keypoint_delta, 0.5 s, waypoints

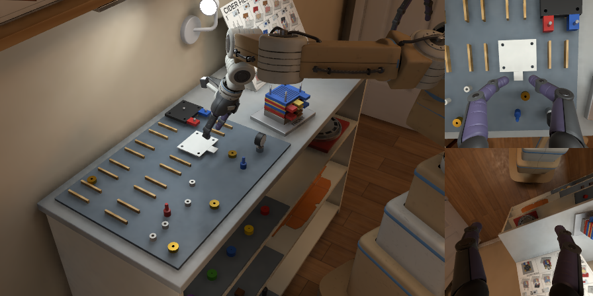R 573 604 1384, 0 100 0, -86 0 -52, 126, tips 0 -74 146, 0 74 147. L -25 783 1071, -28 94 19, 55 0 83, 34, tips 0 26 146, 0 -25 146. Base. Camera 871, 0 62 78, 100 0 0

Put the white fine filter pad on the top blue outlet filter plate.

R500500500 L498562499502500504497500496t500500500i500500500
